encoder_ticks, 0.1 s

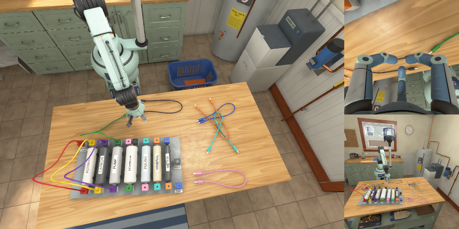R joints -13 31 100 8 47 152, 466 146 104, -9 11 -99, -81 -58 1, 20, tips 0 -18 132, 16 9 133, -15 10 132. Torso joints 304. Base. Camera 883 216 937, -43 12 -90, 18 98 4
1895,2401,3190,2142,2582,3775,20,0,-18,132,16,9,133,-15,10,132,304,0,0,2048

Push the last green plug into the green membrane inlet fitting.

1921,2384,3291,2157,2503,3730,26,0,-21,132,19,11,133,-18,11,132,304,0,0,2048
